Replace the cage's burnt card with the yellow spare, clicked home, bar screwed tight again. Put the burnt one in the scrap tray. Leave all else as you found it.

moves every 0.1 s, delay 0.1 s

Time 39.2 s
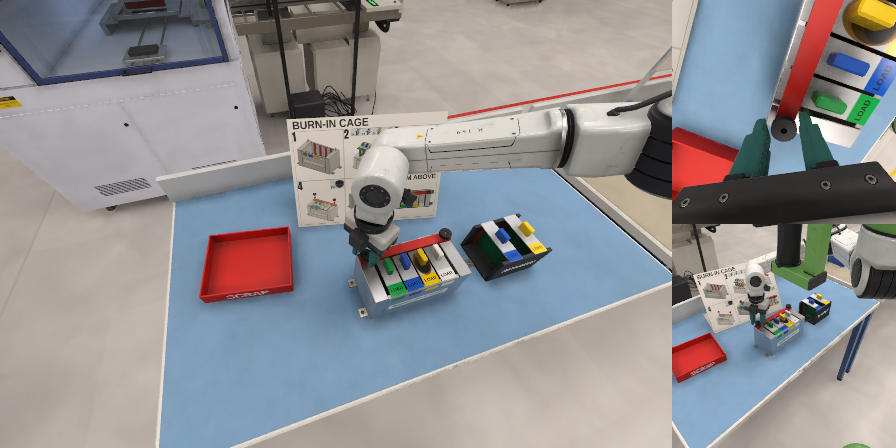C553 R516627321500600500555500417035e592540303

R500500500500524500500
hold
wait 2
R500500500500499500484
hold
hold
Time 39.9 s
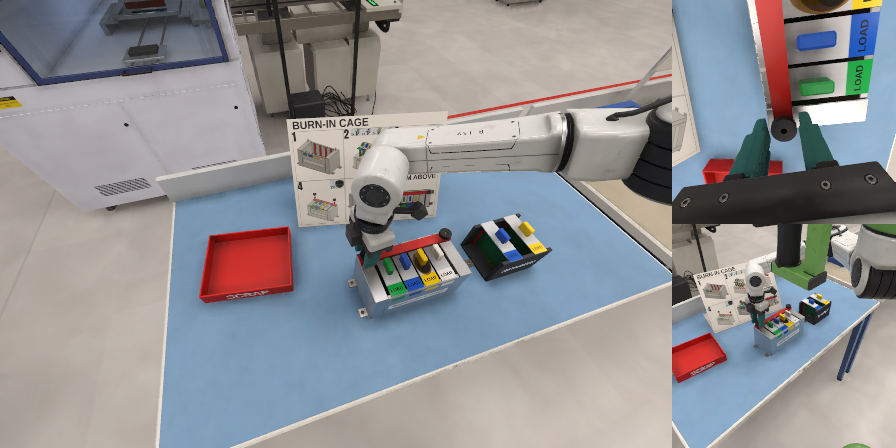C553 R518629319500600500537500407035e594543302

hold
hold
hold
R500499500500487500500
R500499500500463500490
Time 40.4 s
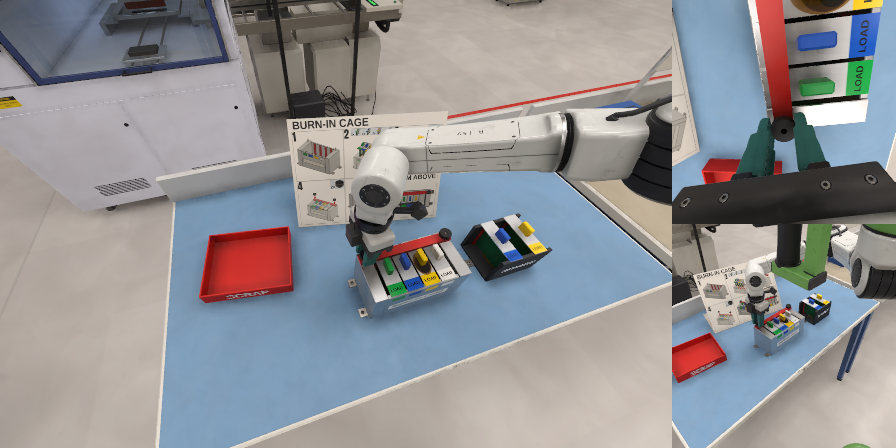C553 R518629319500600500544500410025e594542302

R500499500500446500500
R500499500500441500500
R500499500500440500500
R500499500500440500500
R500499500501440500500
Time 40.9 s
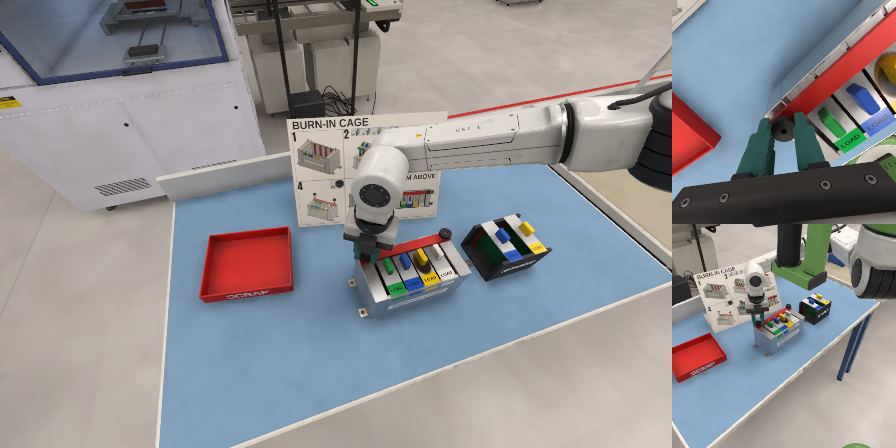C553 R518629319500600500600500494025e592538303

R500499500501440500500
R500499500500439500500
R500499500500439500500
R500499500500440500500
R500499500500440500500
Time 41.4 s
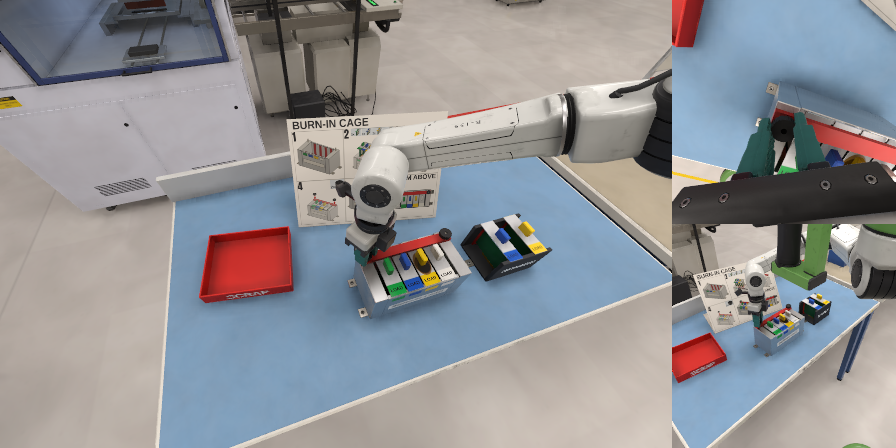C553 R518629319500600500559500581025e591535304

R500499500500440500500
R499500500500440500500
R499500500500439500500
R499499500500439500500
R500499500500440500500
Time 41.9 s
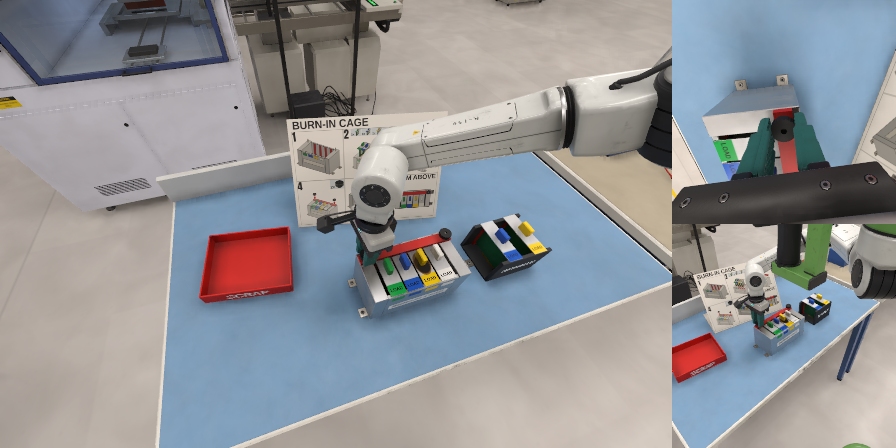C553 R518629319500600500444500583025e590532304

R500498500500440500500
R500497500500440500500
R500497500500440500500
R500498500500453500500
R500499499500476500500
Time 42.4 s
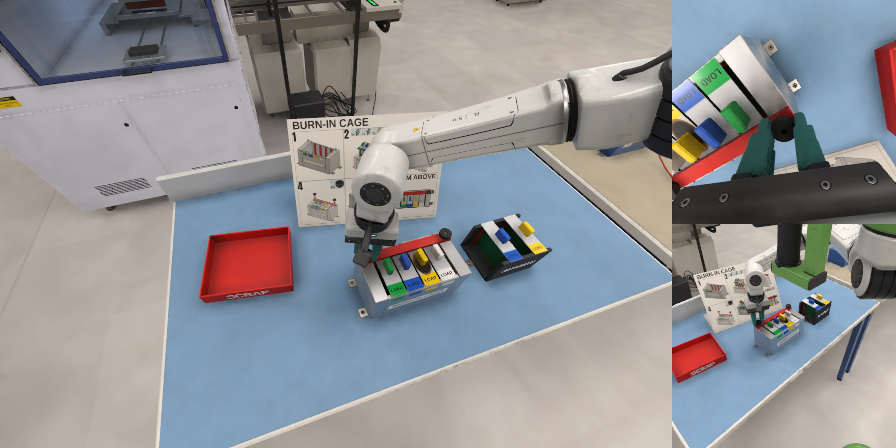C553 R518628319500600500400500494025e589530305

hold
hold
R500500500
R500495500
R500487500
R495480497500505500500
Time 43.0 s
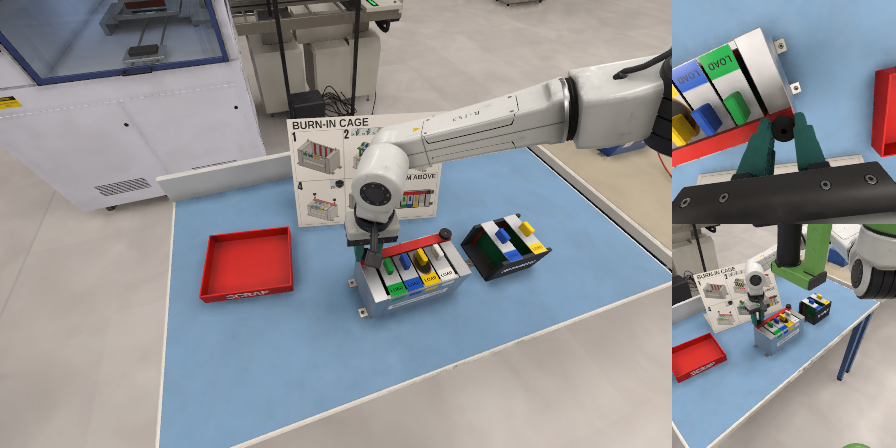C553 R518627319500600500401500488025e589528305

R487478491500512500500
R476483482500521500500
R464491475500529500500e471500509
R456499470500533500500e463507511
R456505470500533500500
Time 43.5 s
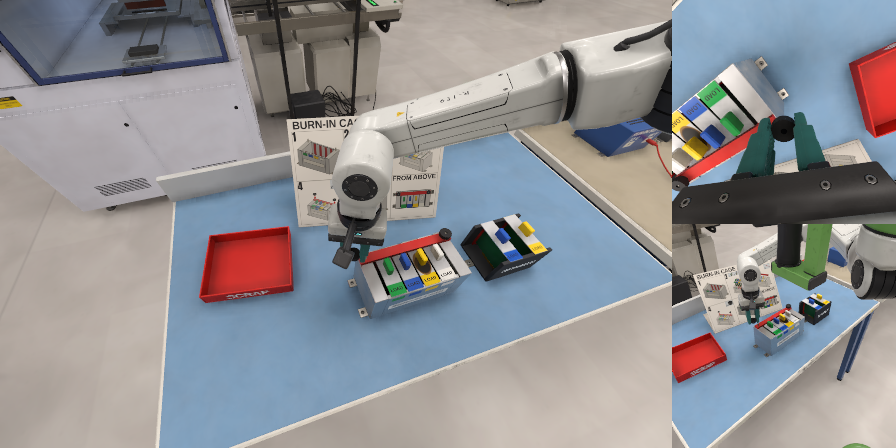C553 R506619311500600500403500523025e578526308

R462513474500532500500
R472525480500530500500
R482537488500530501500
R491548494500532501500
R497554498500534501500
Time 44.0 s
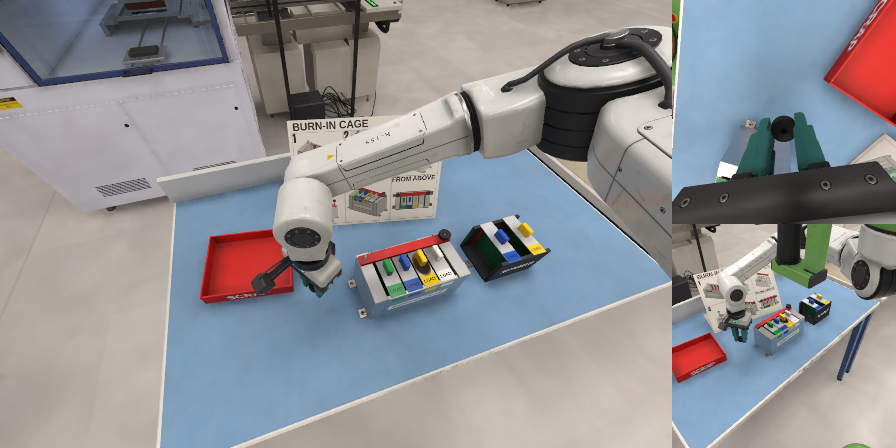C553 R490633300500600500431500573025e563540309

R500555500501534500500
R501547500501526500500
R500535499500514500500
R500524500
R501519500
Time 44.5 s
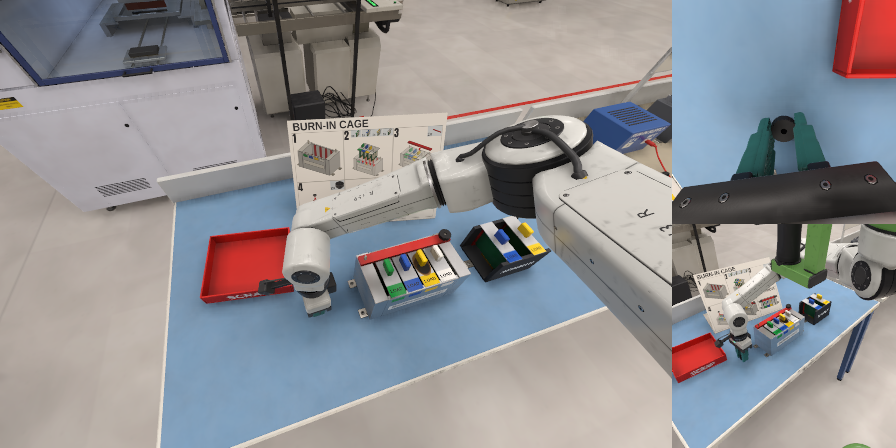C553 R490658300500600500469501595025e559556306

R501512500501500501500
R500505500
R500500500500500500500
hold
hold
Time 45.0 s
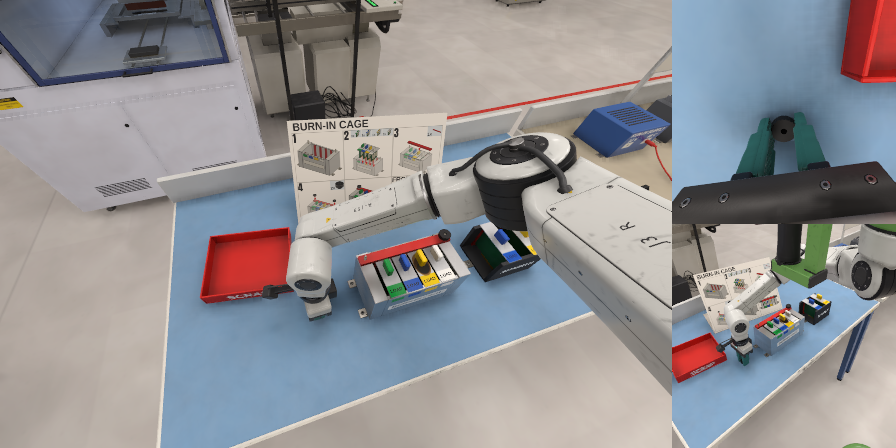C553 R490662300500600500469500595025e559558306

R500497500500500500515
hold
hold
hold
hold
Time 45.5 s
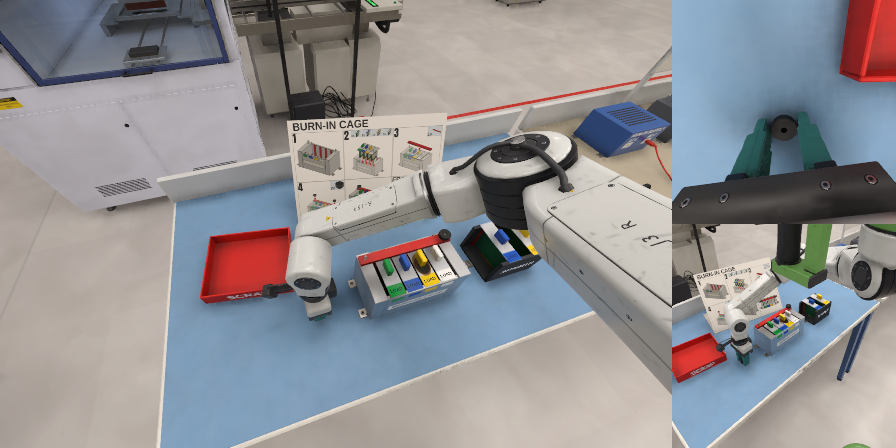C553 R490661300500600500469500595040e559557306

hold
R500492500
R500478500
R500464500500508500500
R500457500500521500500
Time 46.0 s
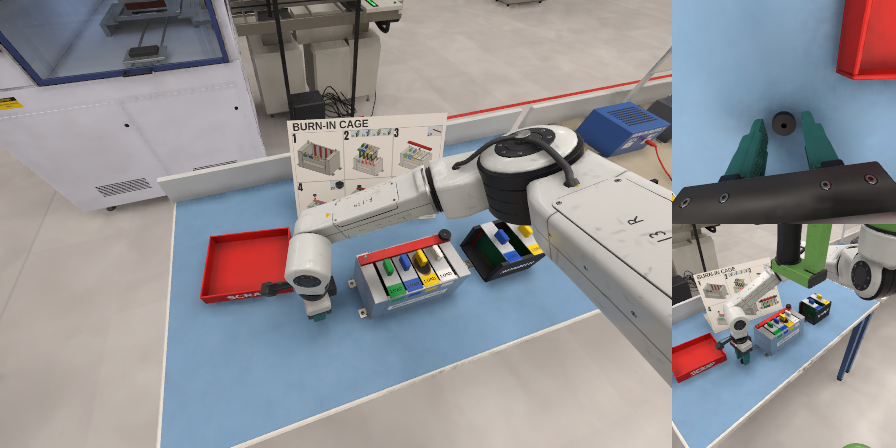C553 R490657300500600500469500595040e560555306

R500454500500534500500
R500452500500544500500
R503452501500549500500
R508452503500550500500
R518458507499550500500
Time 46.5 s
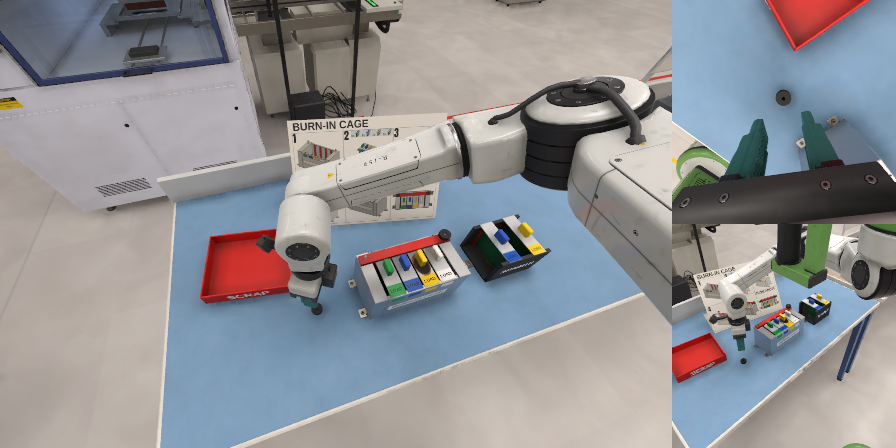C553 R491630300500600501541500591040e569540309

R528467512499551500500
R537478517499551499500
R543489519500551499500
R545496519500550500500
R545499520500550500500e542505483
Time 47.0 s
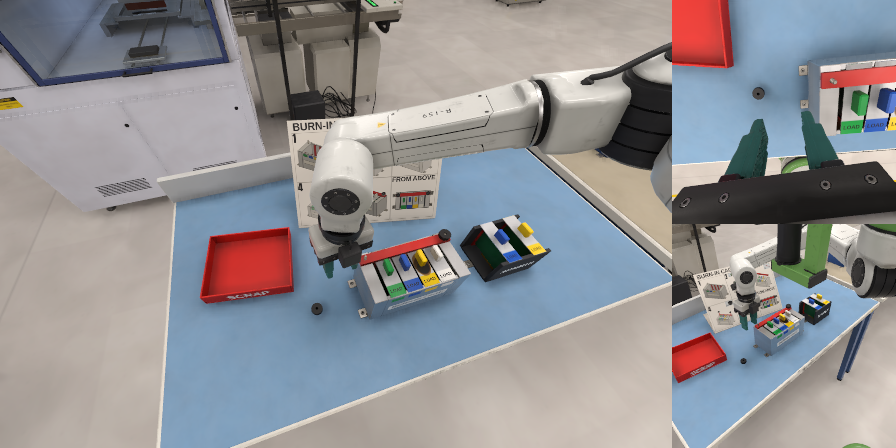C553 R509617308500600500598500521040e590534304

R545500520500550500500e540505481
R546500520500551500500
R546500520500551500500
R545500520500550500500
R545500520500550499500
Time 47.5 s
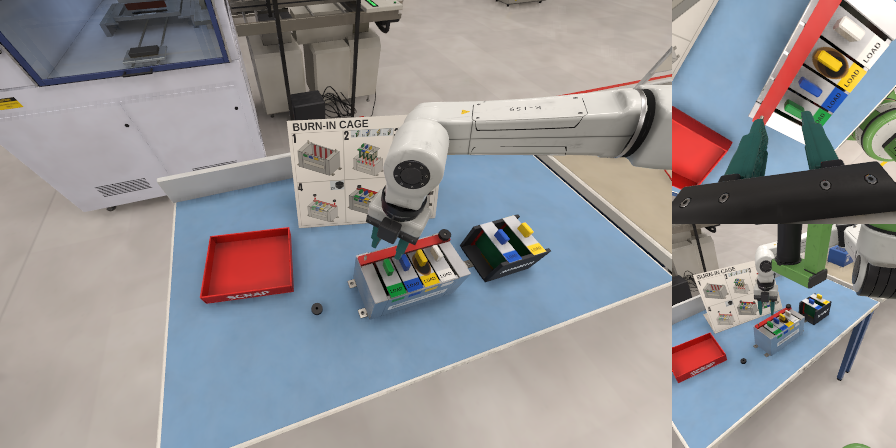C553 R533617319500600500574500433040e610536293

R545500520499550499500
R545500520500550500500
R546500520500550500500
R542504519500548500500
R535513516500545500500
